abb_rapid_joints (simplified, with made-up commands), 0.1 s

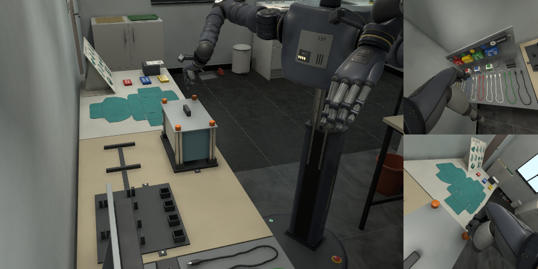R joints 79 107 -106 137 47 -97 140, 235 -514 1049, 1 0 -100, -24 -97 0, 0, tips 21 44 81, 18 47 124, 6 43 74, -10 40 66, -22 39 60. L joints 99 58 -72 92 75 -84 33, 599 329 1326, 0 0 -100, -100 0 0, 96, tips 15 12 123, 21 -106 124, 4 -106 125, -13 -107 122, -28 -104 102. Torso joints 849. Base. Camera 1279 595 1638, -63 -62 -48, -70 71 1
T_ROB_R: MoveAbsJ [78.5,107.0,-106.1,136.6,47.0,-97.0,139.6], v10, fine, tool0;
T_ROB_R: g_MoveTo 0.0;
T_ROB_R: Set_thumb [20.9,44.1,80.5];
T_ROB_R: Set_index [17.6,46.7,124.2];
T_ROB_R: Set_middle [6.3,43.4,74.4];
T_ROB_R: Set_ring [-10.0,40.0,66.3];
T_ROB_R: Set_little [-22.1,38.5,59.6];
T_ROB_L: MoveAbsJ [99.2,57.9,-72.2,92.0,75.4,-84.5,32.7], v10, fine, tool0;
T_ROB_L: g_MoveTo 96.0;
T_ROB_L: Set_thumb [15.1,12.0,123.1];
T_ROB_L: Set_index [21.1,-105.7,124.2];
T_ROB_L: Set_middle [4.0,-106.2,125.3];
T_ROB_L: Set_ring [-12.5,-106.9,121.5];
T_ROB_L: Set_little [-28.1,-104.4,102.2];
Set_torso [849.4];
Set_base [0.0,0.0,0.0];

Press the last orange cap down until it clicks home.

T_ROB_R: MoveAbsJ [76.3,108.3,-108.6,139.4,44.4,-95.7,142.9], v200, fine, tool0;
T_ROB_R: Set_thumb [20.9,44.2,80.6];
T_ROB_R: Set_index [17.4,47.6,124.9];
T_ROB_R: Set_middle [6.3,43.4,74.3];
T_ROB_R: Set_ring [-9.9,40.4,66.6];
T_ROB_R: Set_little [-21.9,38.6,60.2];
T_ROB_L: MoveAbsJ [99.1,57.7,-72.3,91.9,75.3,-84.4,32.7], v10, fine, tool0;
